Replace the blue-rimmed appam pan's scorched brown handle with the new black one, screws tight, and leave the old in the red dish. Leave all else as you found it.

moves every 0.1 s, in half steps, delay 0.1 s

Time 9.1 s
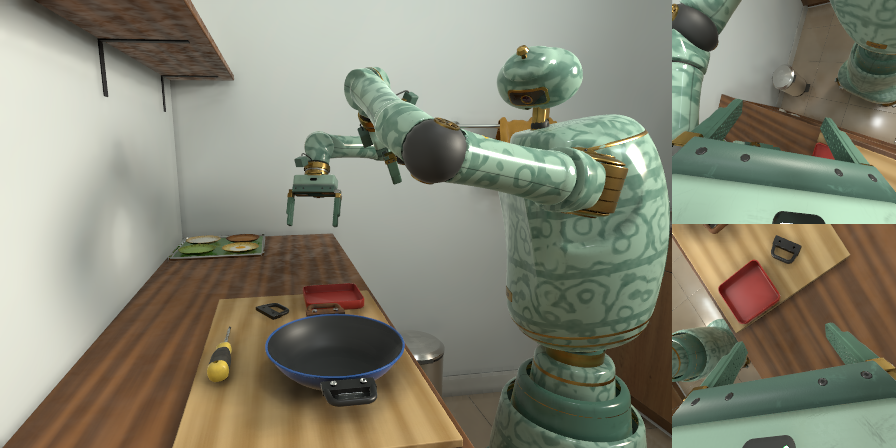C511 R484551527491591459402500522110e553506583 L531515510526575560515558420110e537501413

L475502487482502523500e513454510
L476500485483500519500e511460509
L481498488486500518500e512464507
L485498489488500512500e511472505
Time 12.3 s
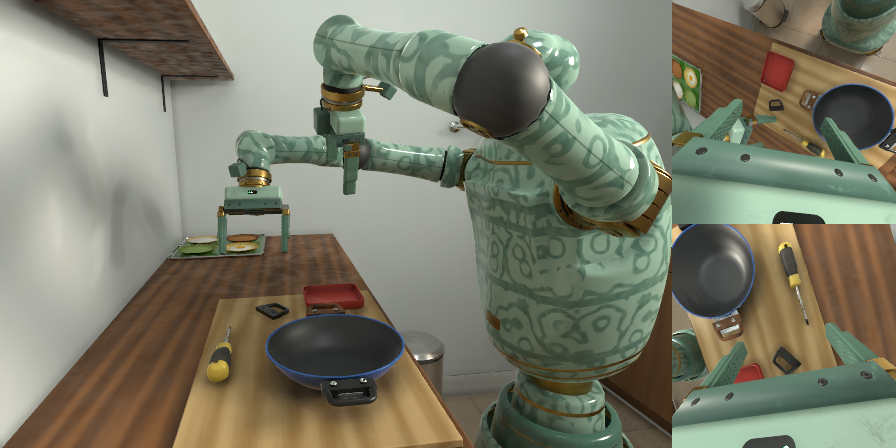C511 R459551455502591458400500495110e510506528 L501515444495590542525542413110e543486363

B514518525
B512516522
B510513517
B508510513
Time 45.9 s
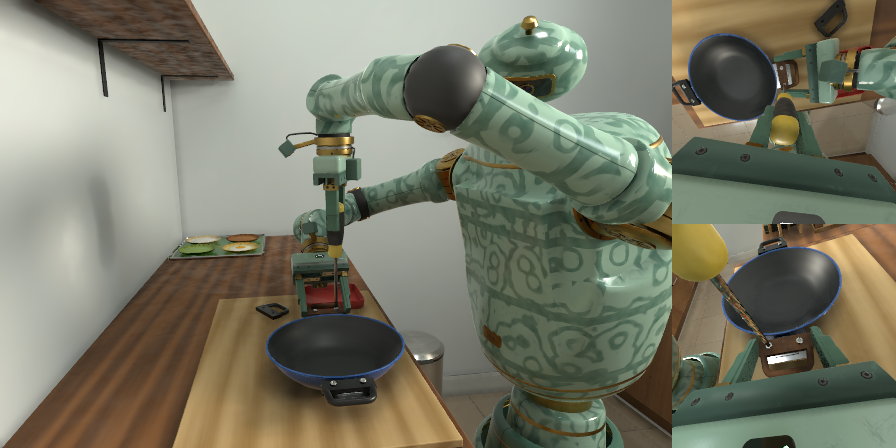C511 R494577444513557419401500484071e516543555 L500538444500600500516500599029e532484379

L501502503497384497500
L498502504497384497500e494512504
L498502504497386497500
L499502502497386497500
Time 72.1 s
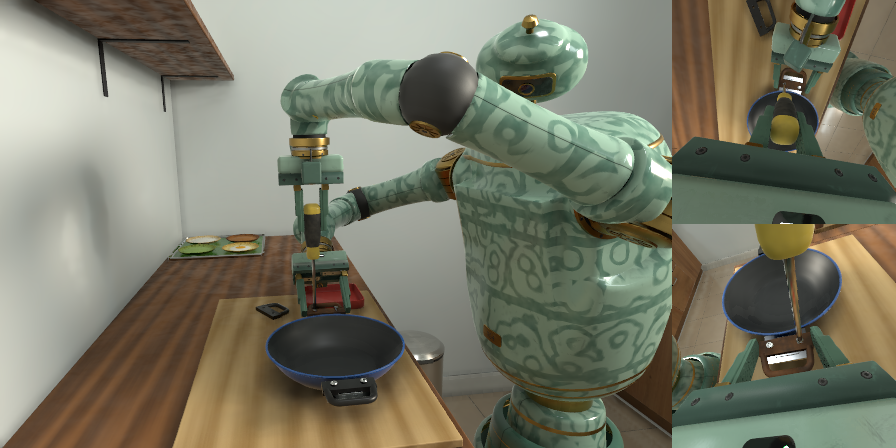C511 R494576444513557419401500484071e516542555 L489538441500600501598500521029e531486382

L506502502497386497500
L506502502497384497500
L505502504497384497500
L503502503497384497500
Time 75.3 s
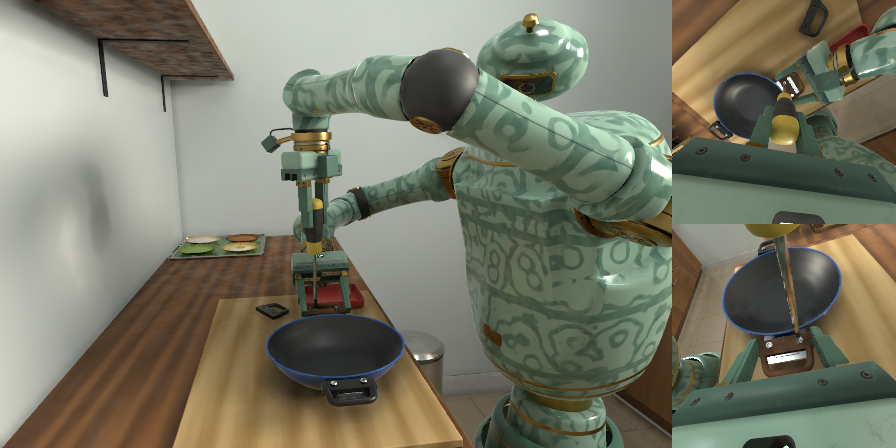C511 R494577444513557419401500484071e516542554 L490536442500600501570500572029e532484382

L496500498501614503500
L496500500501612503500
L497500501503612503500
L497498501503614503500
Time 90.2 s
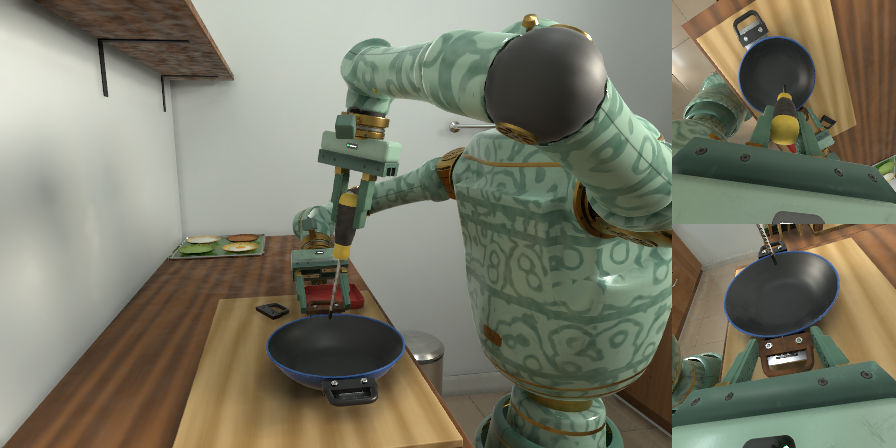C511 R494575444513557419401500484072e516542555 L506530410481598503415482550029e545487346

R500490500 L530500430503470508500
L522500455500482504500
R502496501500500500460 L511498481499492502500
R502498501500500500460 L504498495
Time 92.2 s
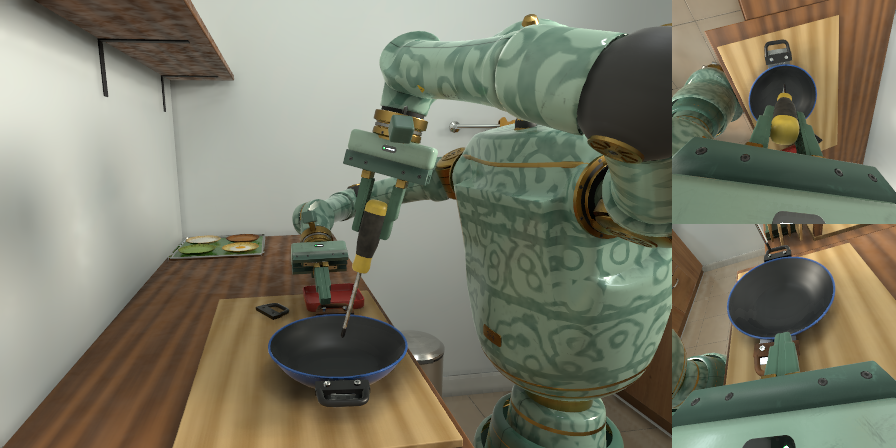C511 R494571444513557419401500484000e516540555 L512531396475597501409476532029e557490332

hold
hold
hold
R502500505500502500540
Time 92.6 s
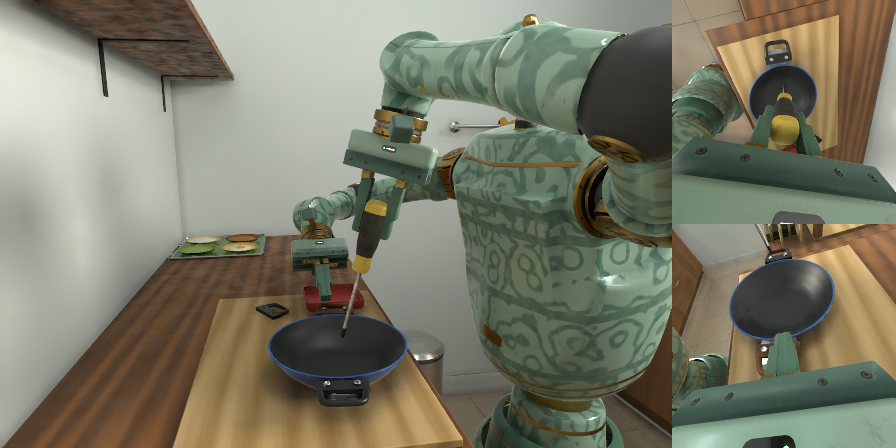C511 R494570444513557419401500484000e516539555 L512531396475597501409476532029e557490332

R504500511500504500540
R510498517500506500540
R511498524500510500540
R512500527500512500537
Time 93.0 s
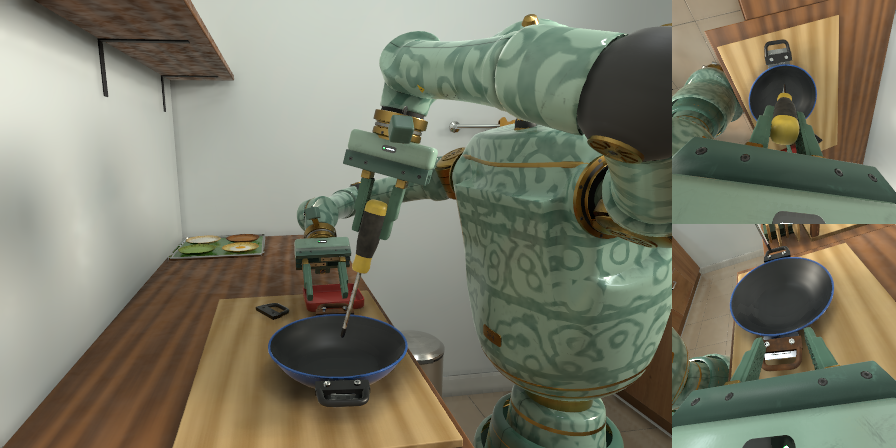C511 R495570447510557419401500488070e518539558 L512531396475597502409476532029e557490332

R512500527500510500500
R511500520500508500500
R508500512
R504500506500502500500
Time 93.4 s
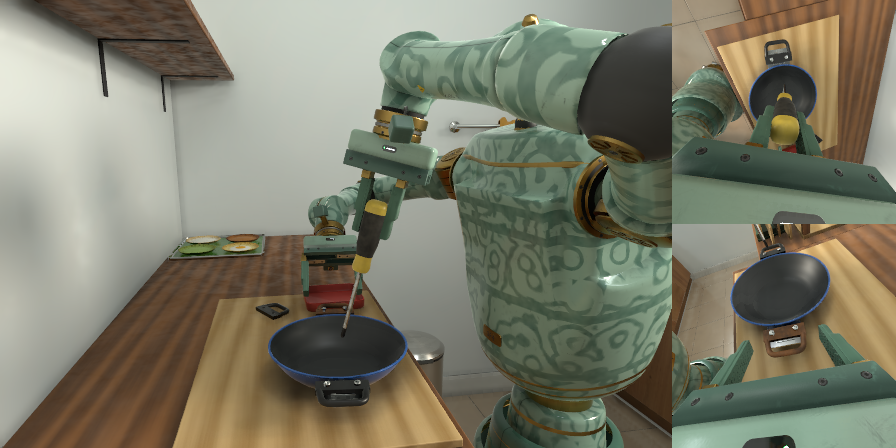C511 R498570452504557418400500496092e523537564 L512531396475597502409476532029e558490332

hold
hold
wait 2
R501504494500500500496
R502508486500498500500
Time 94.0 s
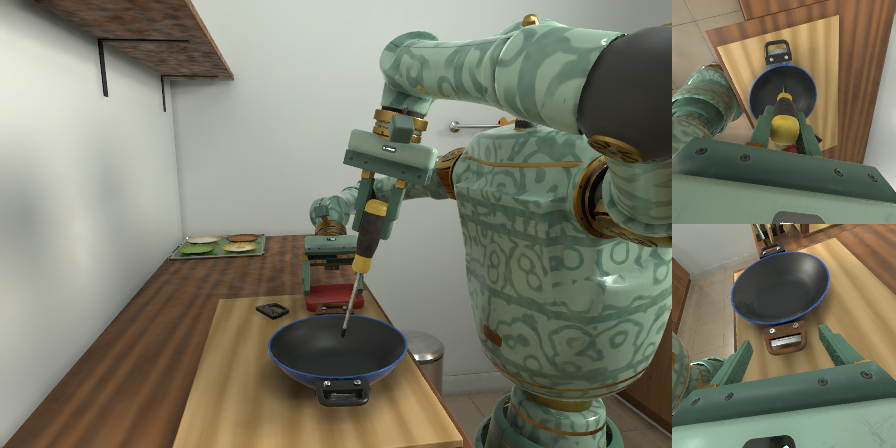C511 R498570453503557418400500496092e524537565 L512531396475597501409476532029e557490332

R501514477
R502520470
R502520470
R502518475499498502500
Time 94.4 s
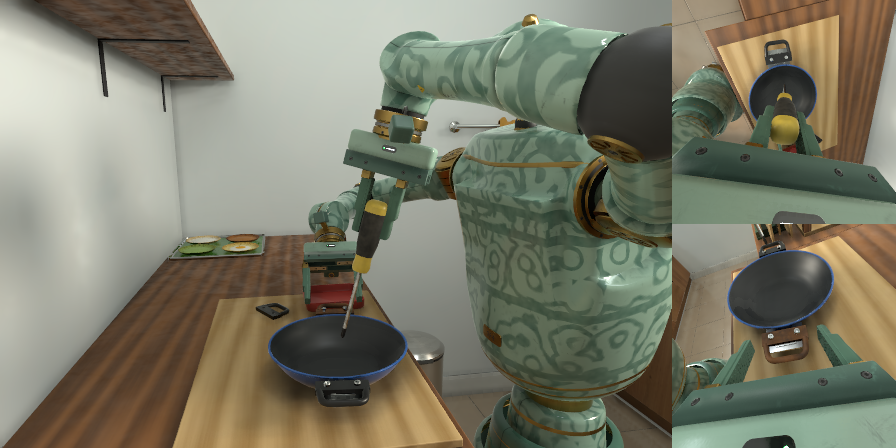C511 R498573448504557418400500495088e521540561 L512531396475597501409476532029e557490332

R503512484
R502506490
R502502494
hold
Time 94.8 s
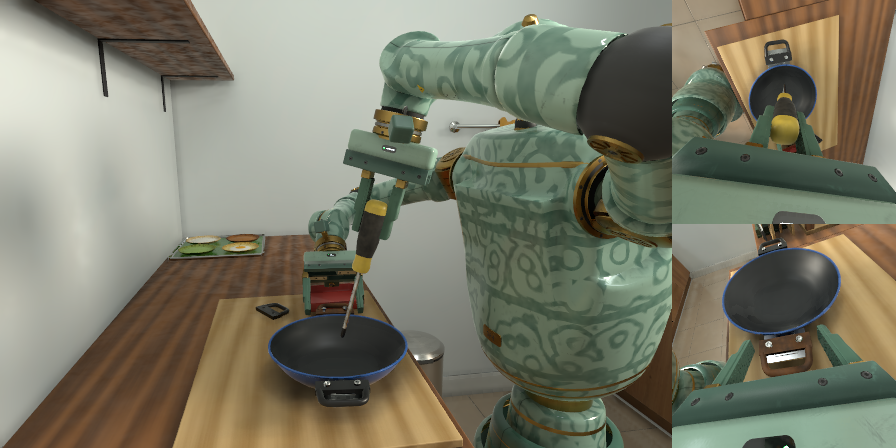C511 R498576444504557418400499494088e519542558 L512531396475597501409476532029e557490332

hold
hold
R500498500500500500460
R500498500500500500460
R502498501500500500460
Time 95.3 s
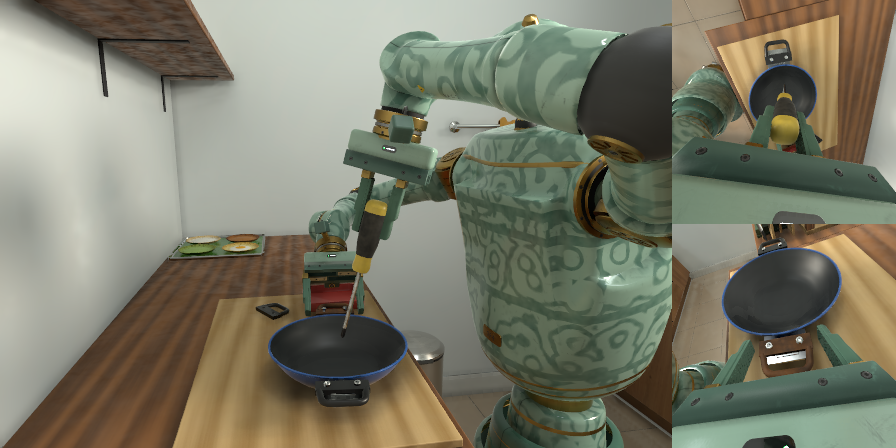C511 R498577444504557418400500494080e519542557 L512531396475597501409476532029e557490332

R502500501500500500490
R500500500500500500490
R500498500500500500490
hold
hold
R502500501
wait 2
R502498501
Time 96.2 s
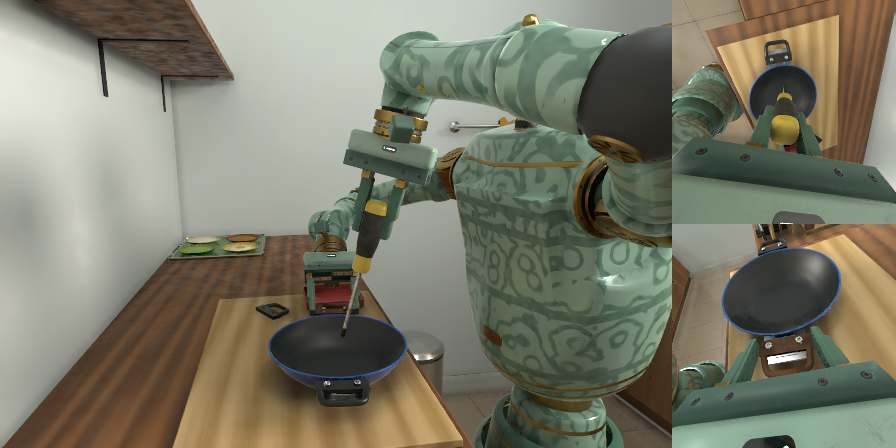C511 R498577444504557418400499494071e519542557 L512531396475597501409476532029e557490332

R502494501
R500490500
R500488500
R500490500
R502492501
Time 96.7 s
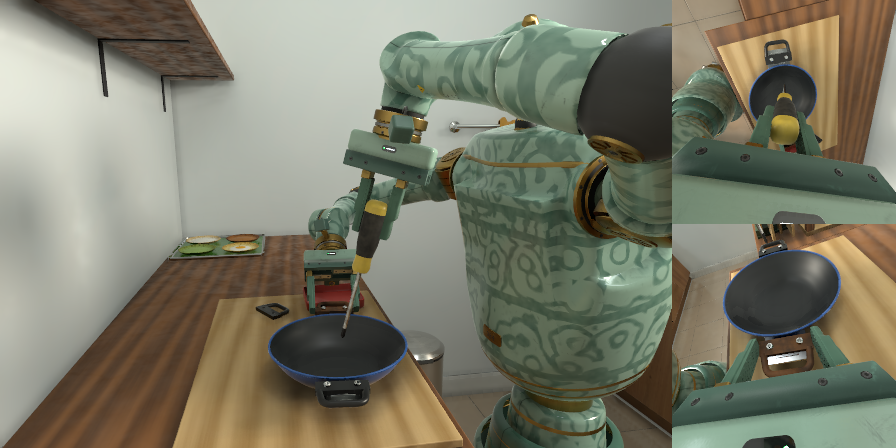C511 R498575444505557418400500494071e518542557 L512531396475597502408476532029e557490332

hold
hold
R499498502
hold
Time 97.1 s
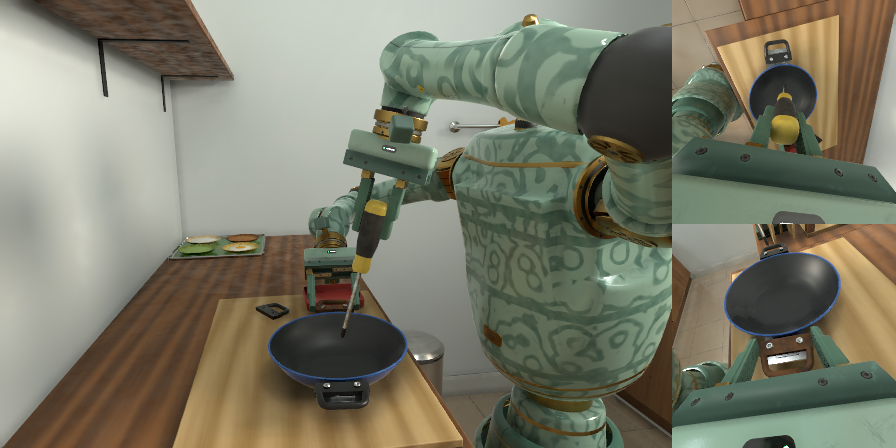C511 R498574443505557418400500494071e518542557 L512531396475597502409476532029e557490332

hold
hold
R502500501 L501498507500514500500
R502502501 L500498515498530499500
R502504501 L497498527496554498500
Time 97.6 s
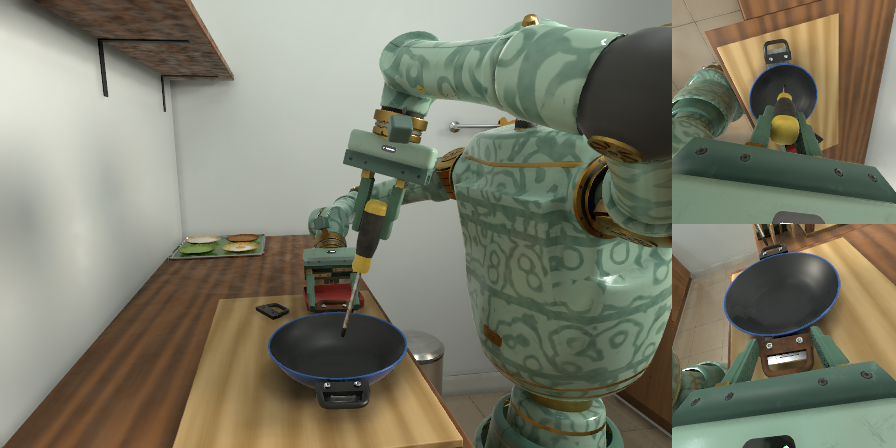C511 R498575444505557418400500494071e518542557 L512531397475597503410476536029e557491332

R502508501 L495498537497576497500
R500506500 L493498541497590497500
R500504500 L494498543497600497500
L496498544497602497500
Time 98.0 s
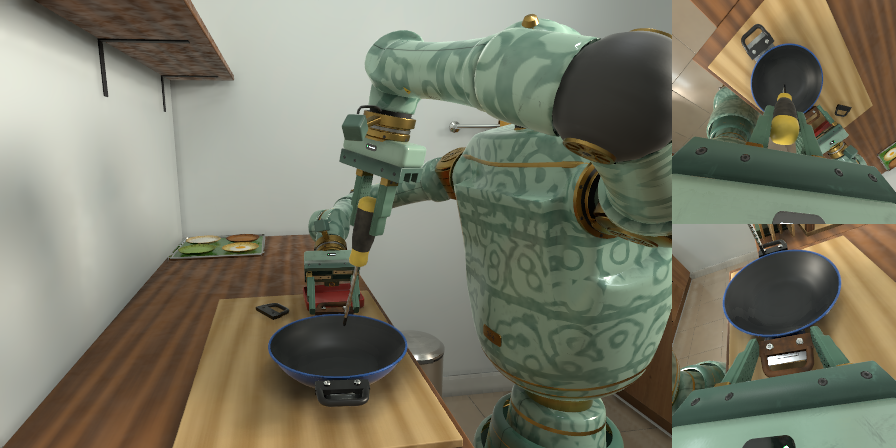C511 R498576444504557418400499494071e519542557 L511530404482598511441480578029e553491335

L495498546496602498500
L494498543496602500500
L494498543496604500500
L493498541497602503500
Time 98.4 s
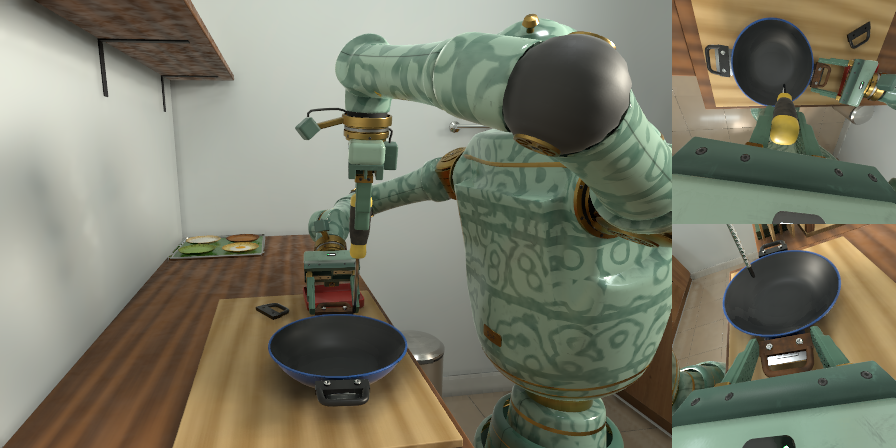C511 R498576444505557418400499494071e519542557 L509530414497599516513485598029e546489343

L493498541496602505500
L493498541495602507500
L491500540495604507500
L490500539497602507500
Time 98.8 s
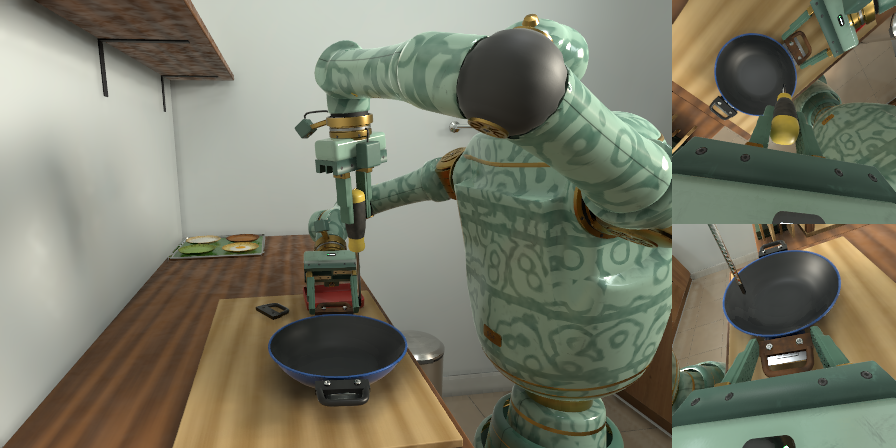C511 R498576444504556418400499494071e519542557 L508530423506599510578489561029e540485355

L490498539499602506500
L491498540501602507500
L491498542502602510500
L489500541502604510500
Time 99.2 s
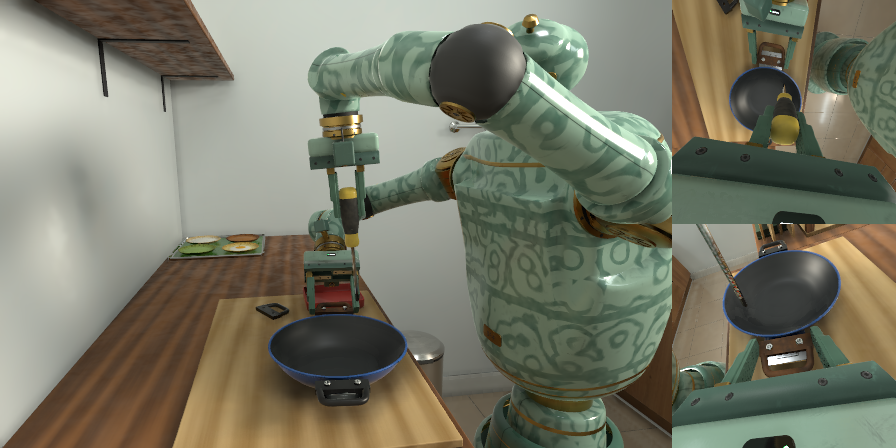C511 R498576444504556418400499494071e519542557 L505530431507600502599493488029e536481367

L487500540503602508500
L489502536503588508500
L492506529503572508500
L494514519502548505500
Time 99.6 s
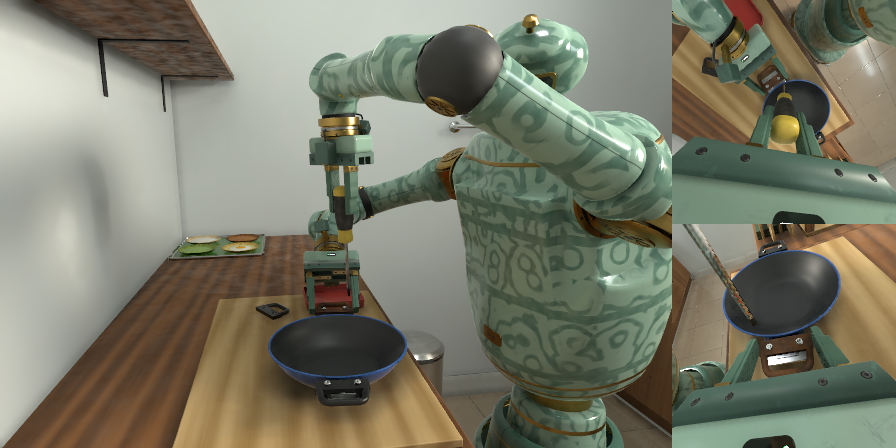C511 R498576444505556418400499494071e519542557 L503531440502600499565498424029e535480376

L498518510501526503500
L499514502
L500510500
hold
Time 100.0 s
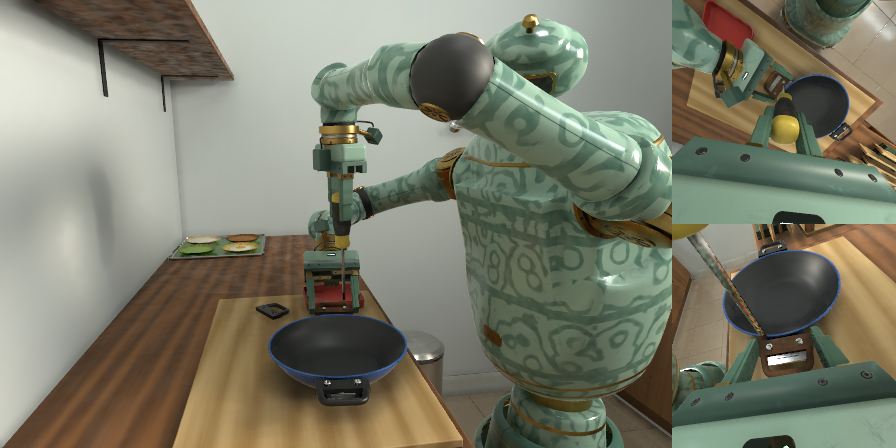C511 R498576444504556418400499494071e519542557 L502534443500600500545500410029e534481378

hold
hold
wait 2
L501506503
L503516503
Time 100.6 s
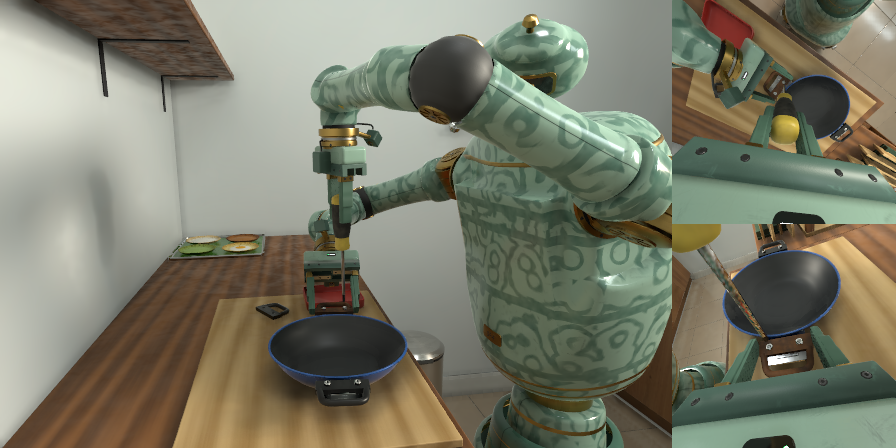C511 R498576444504556418400499494071e519542557 L502535443500600500545500411029e533482378

L503518503
L502514501
hold
hold
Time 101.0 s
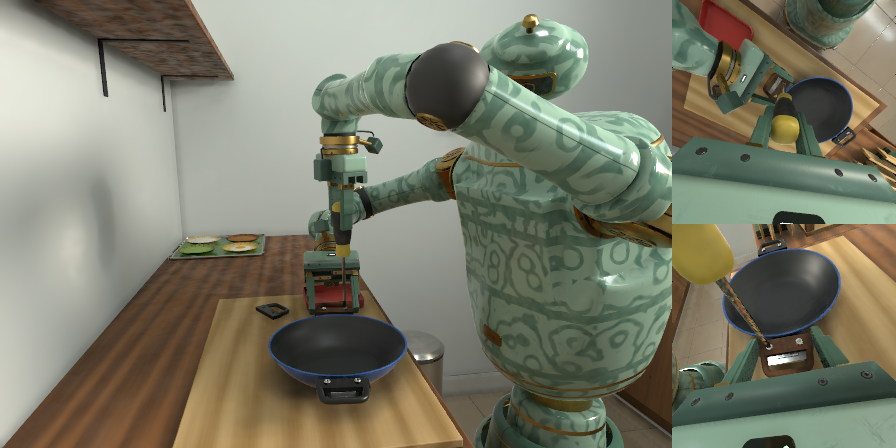C511 R498576444504557418400499494071e519542557 L502538444500600500545501411029e532484378

hold
L501502498499452497500
L502502496497404497500
L504502495497388497500
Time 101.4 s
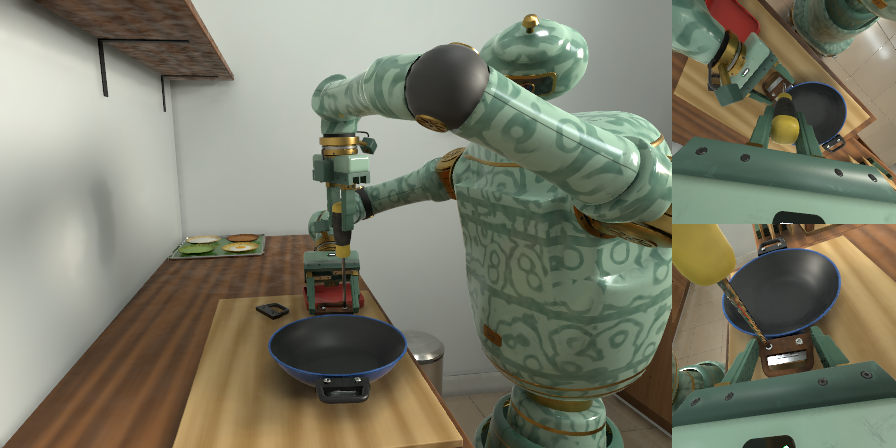C511 R498576444504557418400499494071e519542557 L502538444500600500566500425029e532484378

R503502499 L507502494497386497500
L506502496496382498500
L508502497496378498500
L507500499497378497500
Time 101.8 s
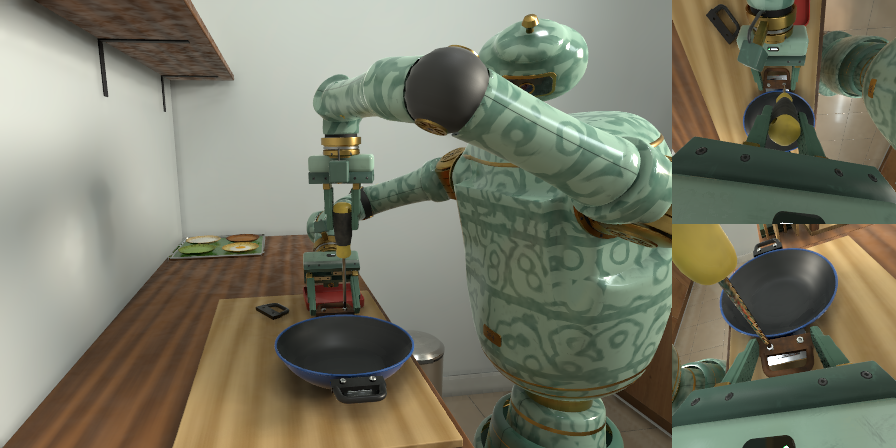C511 R499576443507557418400499491071e518542557 L503539443500600500600500496033e532485377

L506500501497376497500e494514499
L506500502497378497500
L505500504497380497500
L503500503497382497500
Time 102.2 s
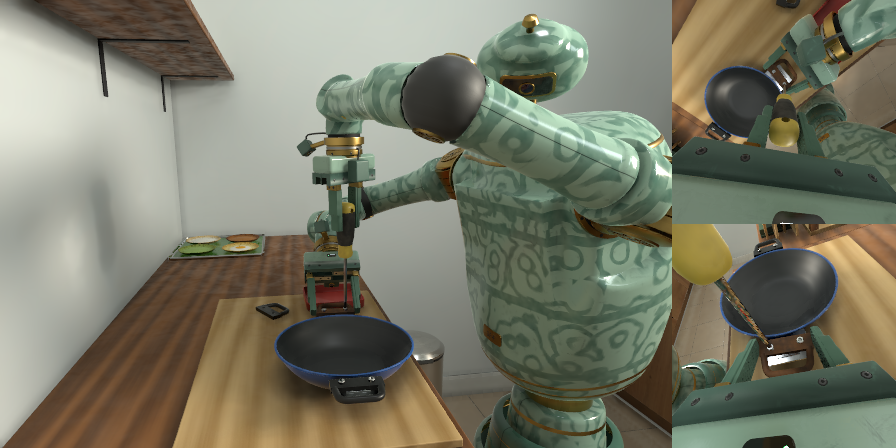C511 R499576443506557418400500492071e518542557 L504538443500600500566500575031e531487376

L503500503499380497500
L500500504498380499500
L500500504499380497500
L498500504499380497500
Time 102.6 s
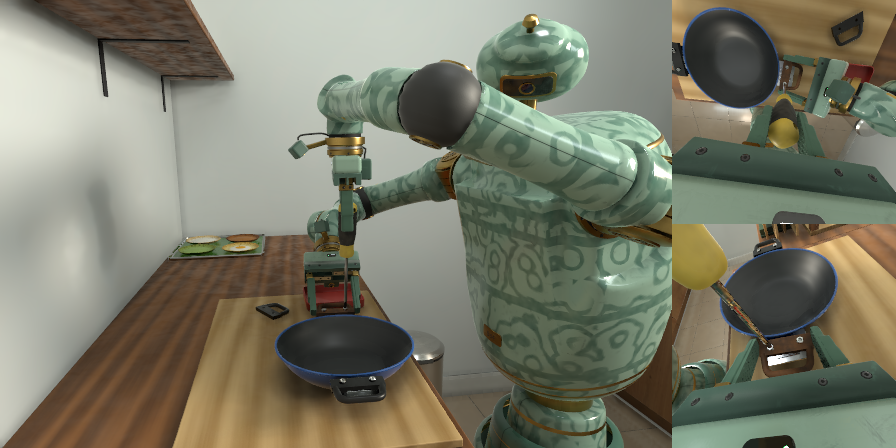C511 R499576443507557418400499491071e518542557 L504538444500600500486500599033e530489377

L498500504497380497500e493516506
R497502501502506501500 L497500503496382498500
L495500502496382498500
L496500500496382498500
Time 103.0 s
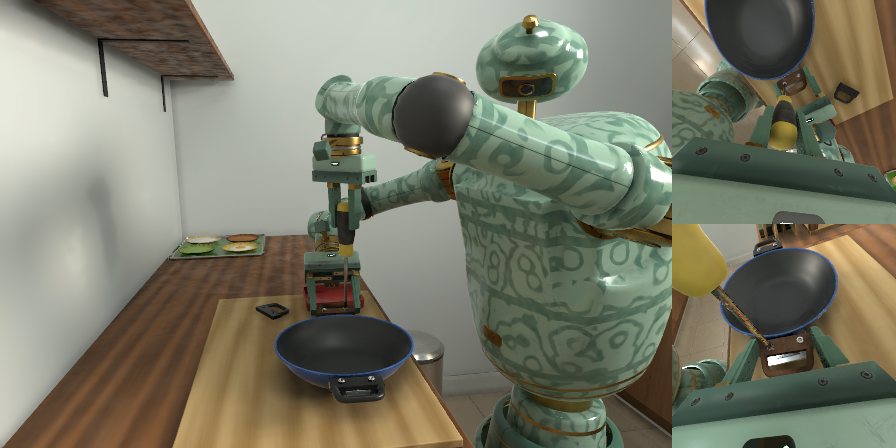C511 R499576443506557418400500492071e518543557 L504538445500600500415500552029e529492378

L496500500498382499500e492522503
L496500500498382499500
L496500500499388497500
L497500501501428498500
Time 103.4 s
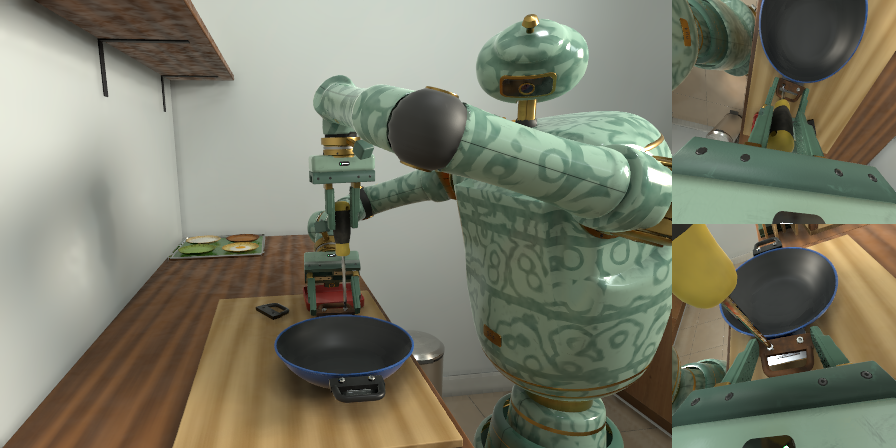C511 R499576443506557418400500492071e518542557 L502538445500600499405500470028e528495379

L500500500
L500500500500494500500
L500500500
hold
hold
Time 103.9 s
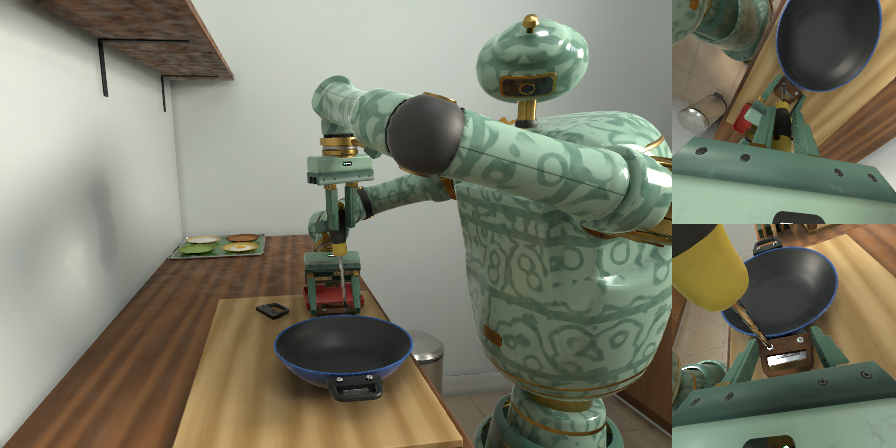C511 R499576444506557418400500493071e519542557 L502539445500600500413500451024e527497379

hold
hold
hold
hold
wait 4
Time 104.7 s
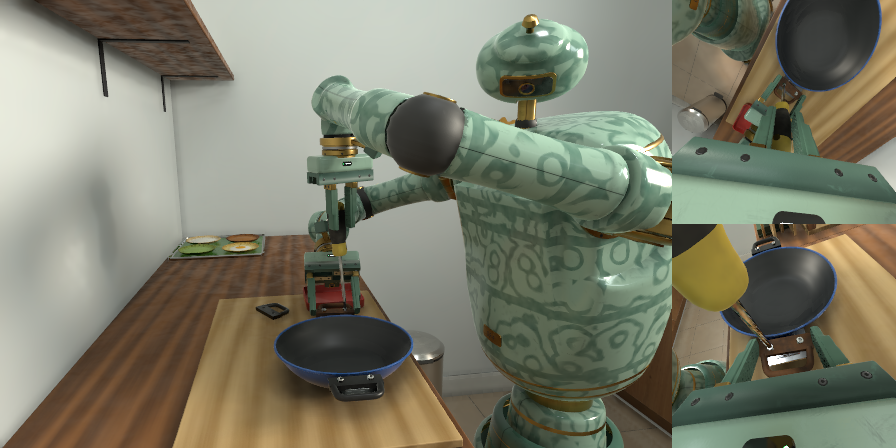C511 R498576444505557418400500493071e519542557 L502539445500600500413500451023e527497379

hold
hold
hold
hold
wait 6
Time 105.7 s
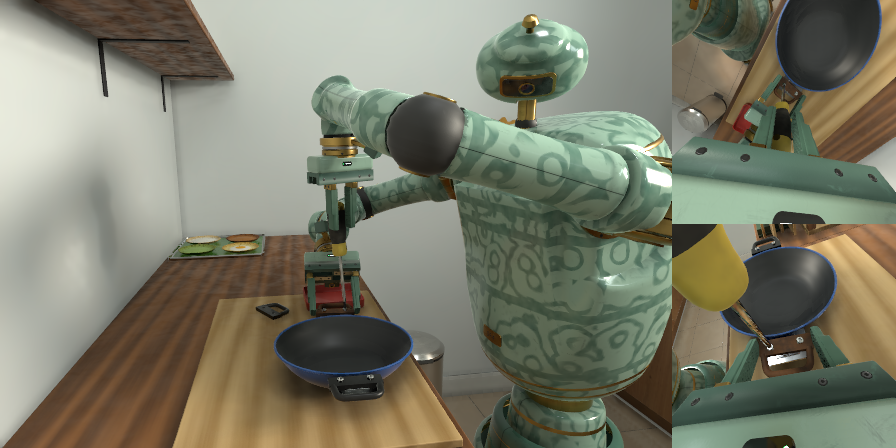C511 R498576444505557418400500493071e519542557 L502539445500600500413500451023e527497379

hold
hold
hold
hold
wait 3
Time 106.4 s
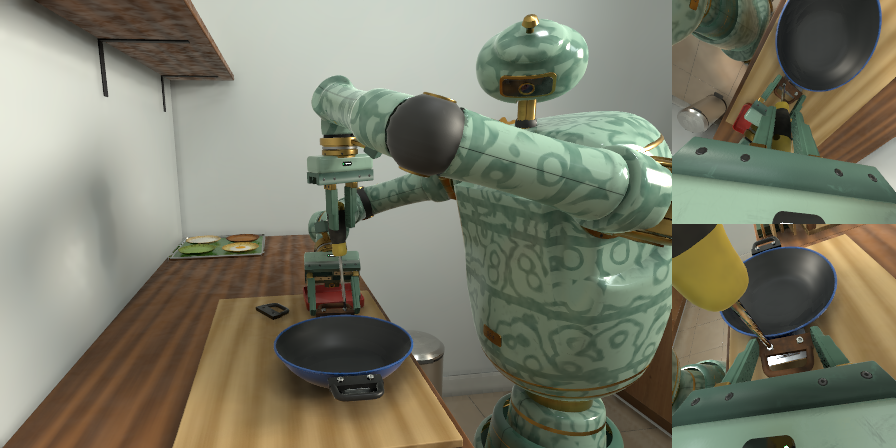C511 R498576444505557418400500493071e519542557 L502539445500600500413500451023e527497379

hold
hold
hold
hold
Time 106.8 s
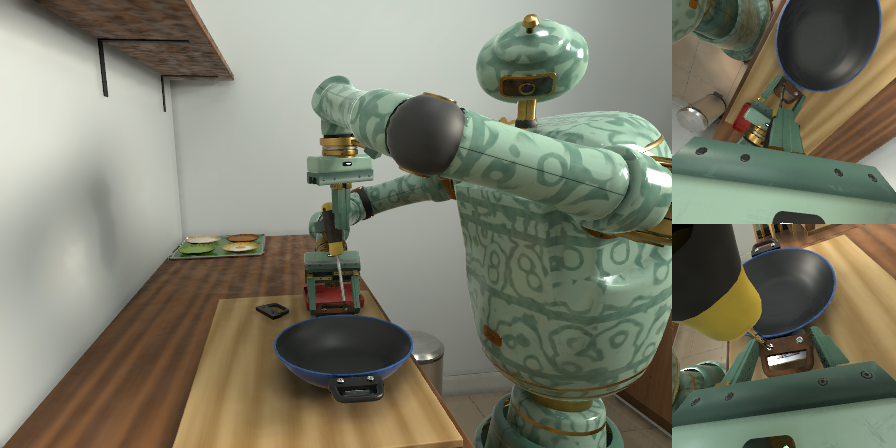C511 R498576443505557418400500494071e519542557 L502539445500600500413500451000e527497379

hold
hold
hold
hold
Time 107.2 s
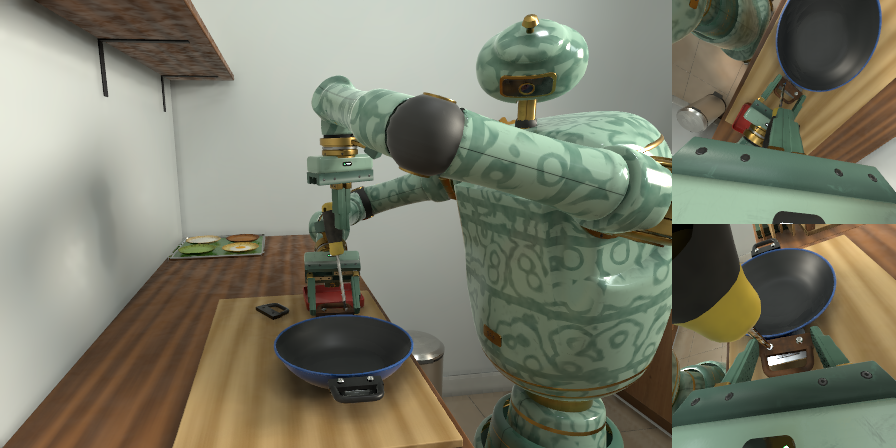C511 R498576443505557418400500494071e519542557 L502539445500600500413500451000e527497379

hold
hold
hold
hold
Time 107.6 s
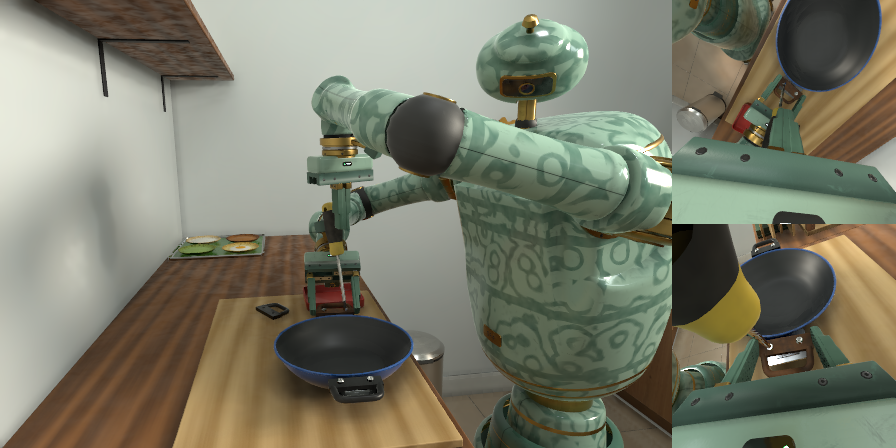C511 R498576443505557418400500494071e519542557 L502539445500600500413500451000e527497379

hold
hold
hold
hold
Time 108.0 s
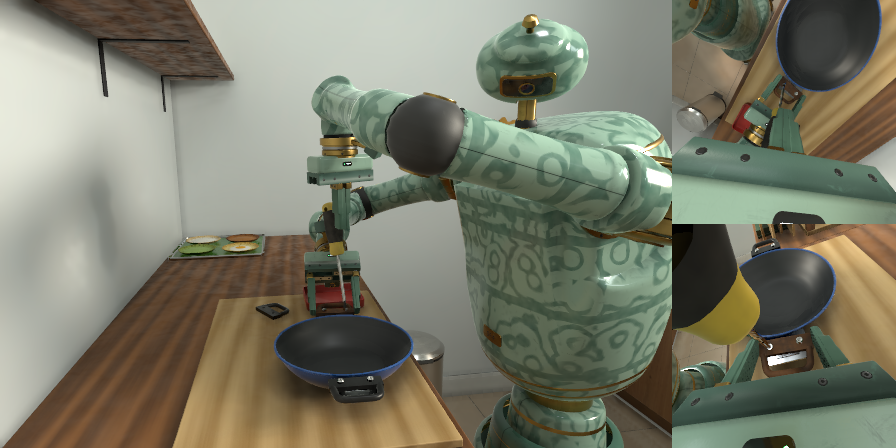C511 R498576443505557418400500494071e519542557 L502539445500600500413500451000e527497379

L502500501498496499540
L501500503494492499540
R499502502 L501498507488484497540
L504498511485478495528
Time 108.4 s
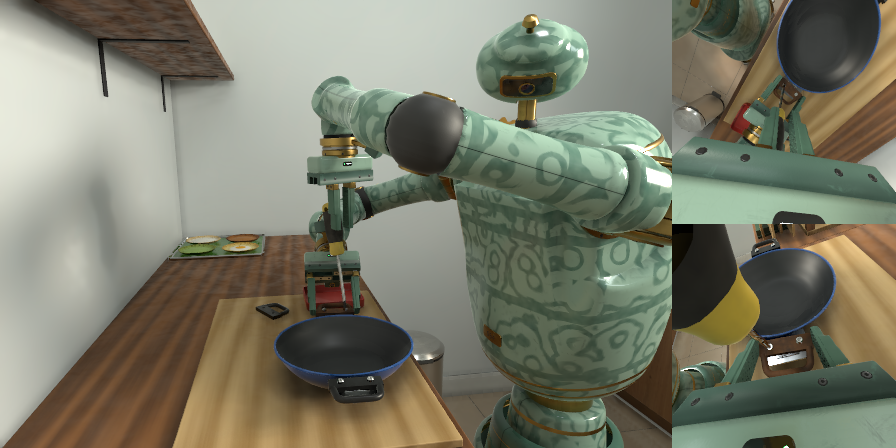C511 R498576443505557418400500494071e519542557 L502539445501600498415499448030e527496380

L506500511480472496500
L506500511478470495500
L506498511481472494500
L504498511483476495500
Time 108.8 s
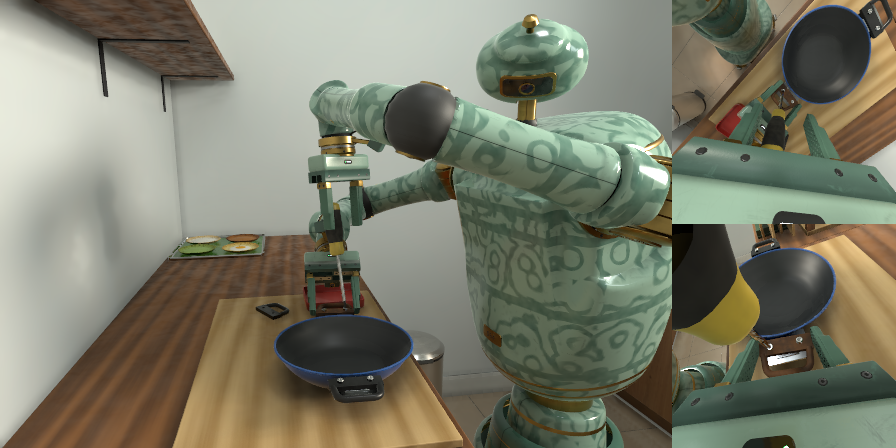C511 R498576443505557418400500494071e519543557 L503538448506599485427494432058e528492390

L503498508486482496500
L503498503492488499500
L502498501
hold
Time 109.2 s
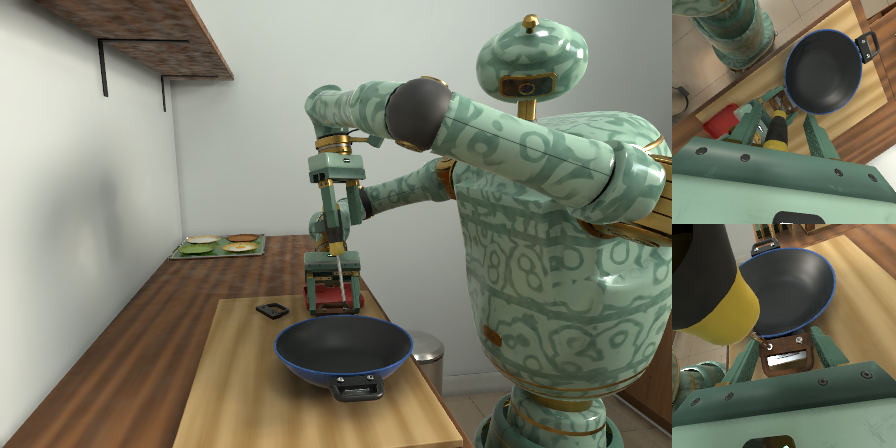C511 R498576444505557418400500494071e519543557 L504538449512596476437488423058e529490397

L500500500500500500500
hold
hold
hold
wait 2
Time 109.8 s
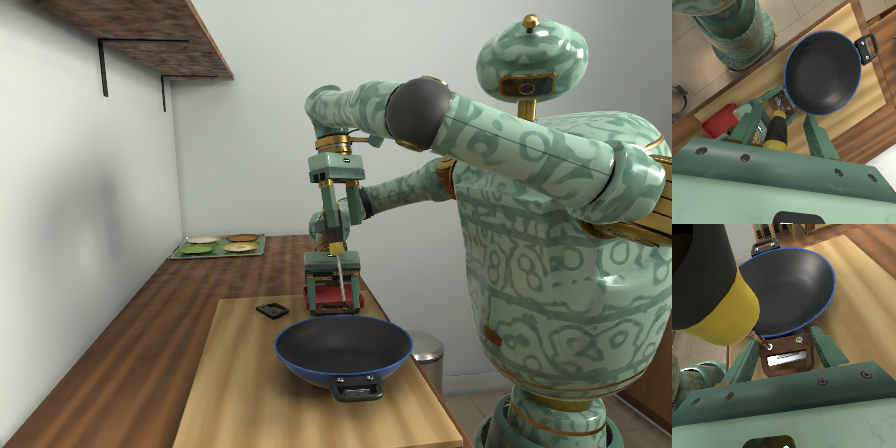C511 R498576444505557418400500494071e519542557 L504538449512596476438488423058e529490398

L501500503
hold
L500500500
hold
hold
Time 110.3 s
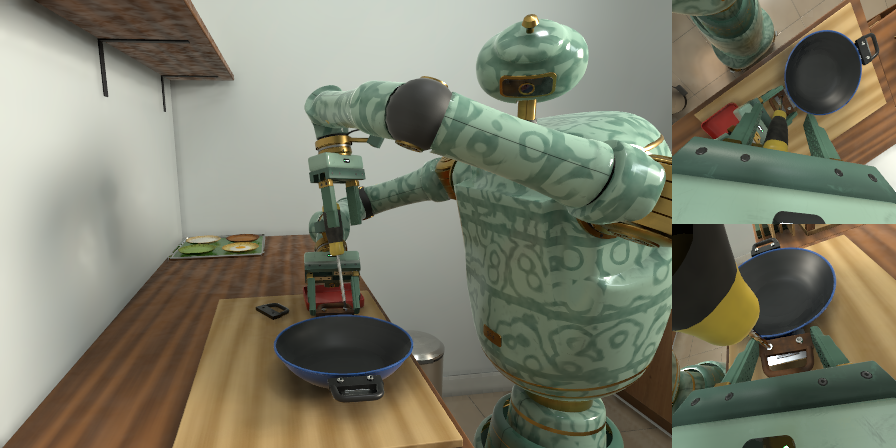C511 R498576444505557418400500494071e519542557 L504538449512596476438488423058e529490398

L499500502500500500494
L496500505
L492502508498500499500
L492504509497500501500
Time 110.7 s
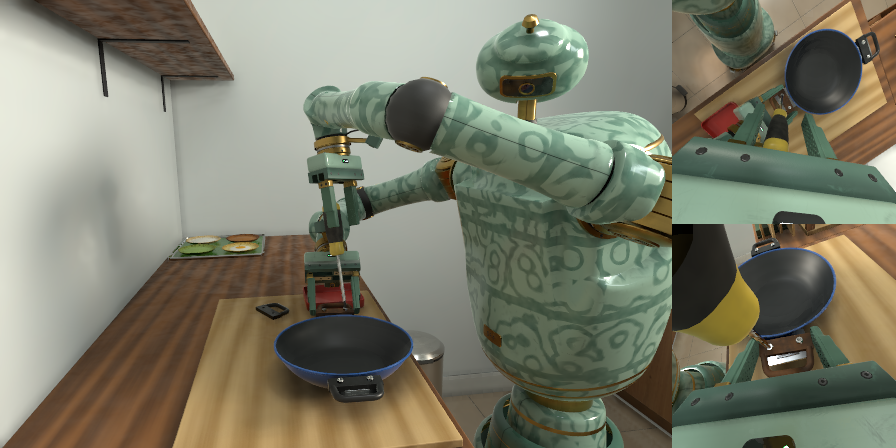C511 R498576444505557418400500494071e519542557 L503538450512596476438488423052e529490399

L488506512
L485506513497502501500
L485504513
L488504512
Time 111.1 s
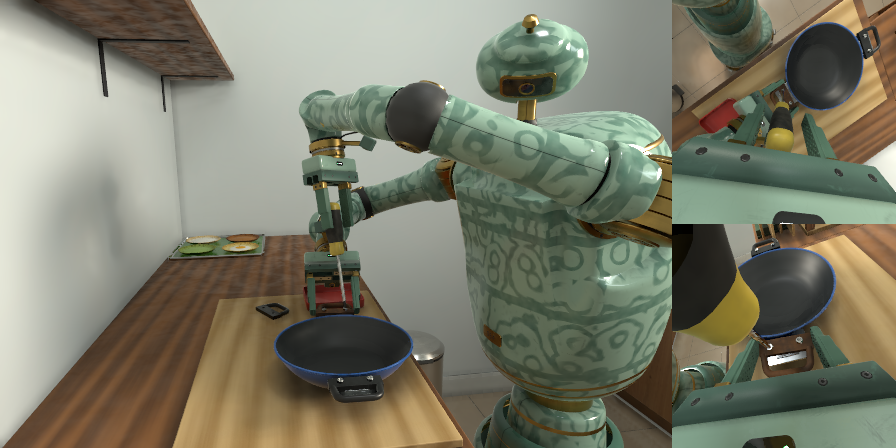C511 R498576444505557418400500494071e519542557 L500540453511596474437486424052e530491404

L492504508
L496502505
hold
hold
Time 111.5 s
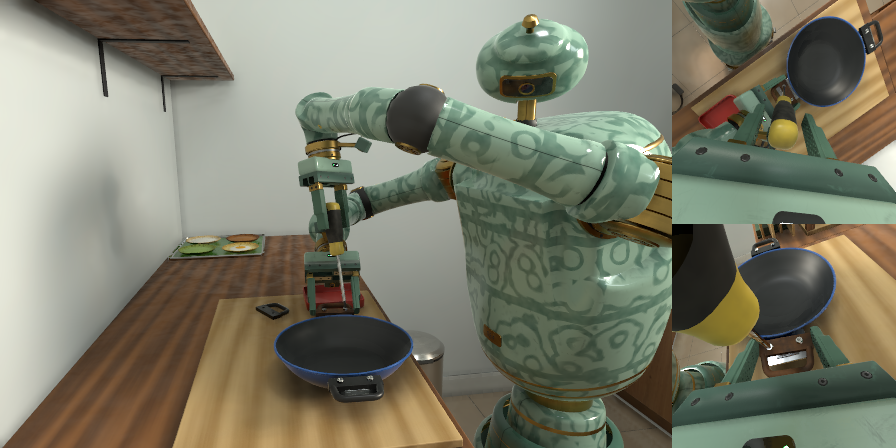C511 R498576444505557418400500494071e519542557 L498540454511596473437486423052e530491407

L500500500
hold
L500500500498500499460
L500498500498500499460
